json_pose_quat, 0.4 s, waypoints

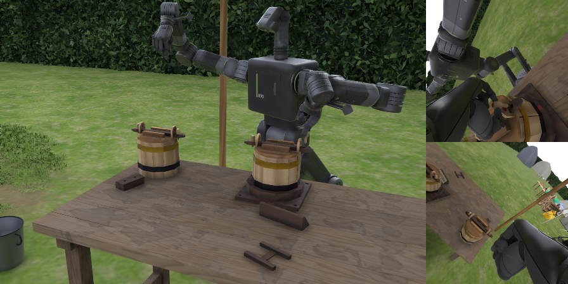R 415 -299 454, 0 0 -100, 76 65 0, 0, tips 22 44 80, 18 48 125, 6 44 75, -10 40 66, -22 39 60. L 278 391 233, 18 -32 -93, 86 51 -1, 3, tips 17 -33 106, 18 -59 108, 7 -45 62, -10 -43 56, -22 -42 50. Base. Camera 1320 1276 638, -56 -77 -31, -81 59 0
{"right": {"position": [0.415, -0.299, 0.454], "rotation": [0.002, 0.421, 0.907, 0.001], "gripper": 0.000, "thumb": [0.022, 0.044, 0.080], "index": [0.018, 0.048, 0.125], "middle": [0.006, 0.044, 0.075], "ring": [-0.010, 0.040, 0.066], "little": [-0.022, 0.039, 0.060]}, "left": {"position": [0.278, 0.391, 0.233], "rotation": [0.159, 0.486, 0.854, -0.097], "gripper": 0.003, "thumb": [0.017, -0.033, 0.106], "index": [0.018, -0.059, 0.108], "middle": [0.007, -0.045, 0.062], "ring": [-0.010, -0.043, 0.056], "little": [-0.022, -0.042, 0.050]}, "base": [0.000, 0.000, 0.000]}

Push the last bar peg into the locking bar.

{"right": {"position": [0.416, -0.299, 0.454], "thumb": [0.022, 0.045, 0.080], "index": [0.017, 0.048, 0.125], "ring": [-0.010, 0.040, 0.067]}, "left": {"position": [0.278, 0.388, 0.220], "rotation": [0.157, 0.485, 0.854, -0.103], "gripper": 0.000, "thumb": [0.017, -0.036, 0.104], "index": [0.019, -0.053, 0.105], "ring": [-0.010, -0.043, 0.055]}}
